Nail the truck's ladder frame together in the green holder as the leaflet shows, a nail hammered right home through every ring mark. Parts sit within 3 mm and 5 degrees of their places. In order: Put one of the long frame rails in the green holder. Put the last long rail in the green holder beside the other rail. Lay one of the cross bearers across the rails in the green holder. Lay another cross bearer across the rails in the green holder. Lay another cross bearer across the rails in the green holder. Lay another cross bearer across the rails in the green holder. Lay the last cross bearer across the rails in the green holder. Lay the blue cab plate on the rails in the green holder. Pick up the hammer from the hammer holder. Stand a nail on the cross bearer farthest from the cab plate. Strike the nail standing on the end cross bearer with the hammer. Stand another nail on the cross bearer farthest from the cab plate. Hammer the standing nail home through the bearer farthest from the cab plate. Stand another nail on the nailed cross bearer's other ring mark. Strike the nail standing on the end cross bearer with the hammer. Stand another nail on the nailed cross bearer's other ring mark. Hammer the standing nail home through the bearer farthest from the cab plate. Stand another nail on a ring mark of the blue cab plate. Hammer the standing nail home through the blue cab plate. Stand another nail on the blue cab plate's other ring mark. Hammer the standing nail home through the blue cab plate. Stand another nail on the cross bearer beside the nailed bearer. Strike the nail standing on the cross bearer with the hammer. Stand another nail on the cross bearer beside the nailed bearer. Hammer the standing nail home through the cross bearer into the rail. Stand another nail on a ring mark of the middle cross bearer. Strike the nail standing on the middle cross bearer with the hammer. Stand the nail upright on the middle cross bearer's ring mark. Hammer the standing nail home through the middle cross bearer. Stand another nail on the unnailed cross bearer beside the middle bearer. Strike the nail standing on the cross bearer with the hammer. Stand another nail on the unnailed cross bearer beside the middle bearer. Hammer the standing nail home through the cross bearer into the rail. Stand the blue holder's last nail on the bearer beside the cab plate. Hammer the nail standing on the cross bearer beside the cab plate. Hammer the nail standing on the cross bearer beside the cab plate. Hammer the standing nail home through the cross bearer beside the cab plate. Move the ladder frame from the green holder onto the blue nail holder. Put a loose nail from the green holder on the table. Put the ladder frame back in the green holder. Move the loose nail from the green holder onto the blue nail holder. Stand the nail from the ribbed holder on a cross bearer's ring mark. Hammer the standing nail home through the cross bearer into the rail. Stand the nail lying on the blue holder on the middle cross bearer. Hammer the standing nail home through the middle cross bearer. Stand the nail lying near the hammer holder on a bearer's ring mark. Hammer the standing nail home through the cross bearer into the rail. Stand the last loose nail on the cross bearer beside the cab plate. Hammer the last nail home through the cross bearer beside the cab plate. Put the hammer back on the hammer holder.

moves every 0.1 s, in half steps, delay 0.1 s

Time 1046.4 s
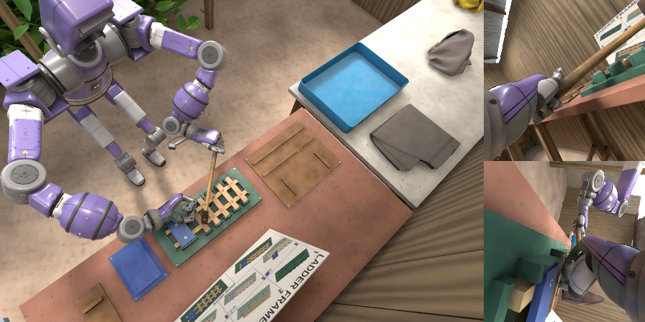C565 R480731309588547489512500599000t517539605i520550606m507544568r490541561e373678312 L500732368565566462431572507000t561399575i522462562m505459552r488460547e489675440

L493206451402500509500t500502502e497412546
L498444496482500502500e499486510
L507692531567500491500t502502501e503554472
L509822549612500486500e499600437
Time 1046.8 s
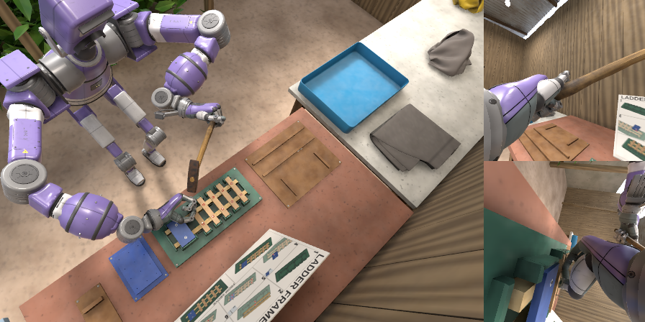C565 R480730309588547489512500599000t517539605i520551607m507544568r490541561e373678312 L499701362563553443428568484000t561402577i522463562m505459552r488459547e489670443

L505784547600502487500e484602424
L498560514520500498500e498522486
L496328477446500512500e512428556
L496200449408500514500e505388567
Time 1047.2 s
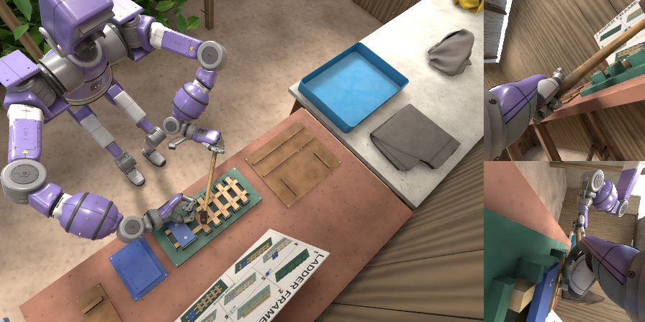C565 R480731309588547490512500599000t517539605i520550606m507544568r490541561e373678312 L500733368565566462431572507000t561400574i522462562m505459552r488460547e489675440

L494204449402500511500t499501502e495410544
L499440494480500502500t499500501e500482514
L506690533567500491500t501502502e501554470
L508822551612500486500e497606435
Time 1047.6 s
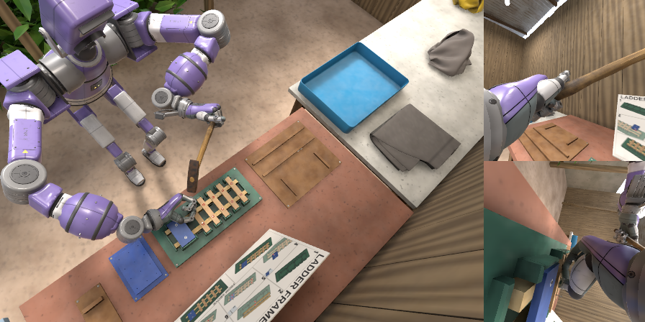C565 R480730309588547489512500599000t517539605i520550607m507544568r490541561e373678312 L499701362563553443428568484000t562402577i522462562m505459552r488459547e489670443

L505784547600500487500e484608424
L499556512518500498500t501501501e496520483
L496330477447500510500e512428554
Re502502500 L497200449408500514500e507388565
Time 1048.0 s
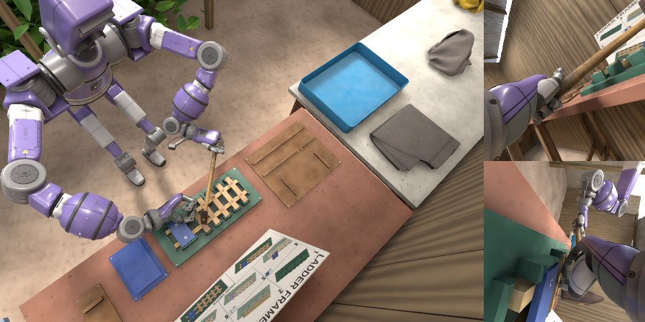C565 R480731309588547489512500599000t517539605i520550606m507544568r490541561e373678312 L500733368565566462432572507000t562400575i522462562m505459552r488460547e489676440

Ri500500501 L494202449402500511500t499501502e497408546
L497438494480500502500t499500501e499484510
L507688531565500491500t501502501e501552470
L510828551614500486500e497602435
